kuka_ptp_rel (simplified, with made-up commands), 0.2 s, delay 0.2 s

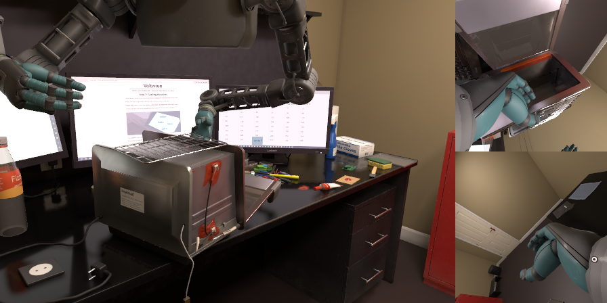R joints 33 31 -35 91 102 -64 28, 505 -26 450, -56 79 -26, 83 51 -24, 52, tips 15 13 125, 24 81 126, 6 80 125, -10 40 66. L joints -36 14 -93 90 82 99 105, -28 -3 280, 98 7 18, -18 -2 98, 35, tips 14 -22 125, 23 -72 125, 6 -72 126, -10 -40 66. Torso joints 647. Base. Camera 1060 432 522, -92 -28 -26, -30 95 2

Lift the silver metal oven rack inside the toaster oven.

R: GRIP(52.2)
L: PTP_REL {A1 0.33, A2 0.50, A3 0.31, A4 1.18, A5 0.20, A6 -0.48, A7 -0.60}
L: GRIP(29.0)
L: SET_thumb({thumb_x 0.5, thumb_y -5.0, thumb_z -0.9})
L: SET_index({index_x 0.0, index_y 3.2, index_z 0.0})
L: SET_middle({middle_x 0.0, middle_y 3.7, middle_z -0.6})
